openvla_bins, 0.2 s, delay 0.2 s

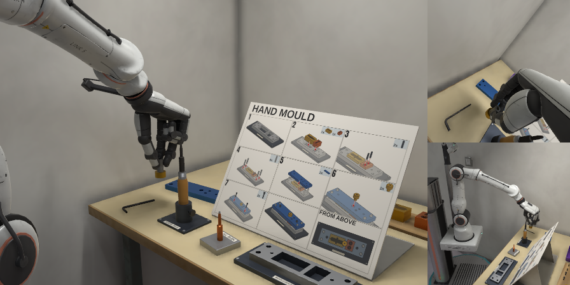R -133 41 1106, 5 95 31, 51 -29 81, 5, tips 22 48 176, 33 76 178, 9 74 178, -14 61 79, -31 59 72. Base. Camera 466, -2 -96 -26

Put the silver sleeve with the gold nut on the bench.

125 150 139 129 146 133 0 128 128 128 128 128 128 128 128 128 128 128 128 128 128 128 128 128 128
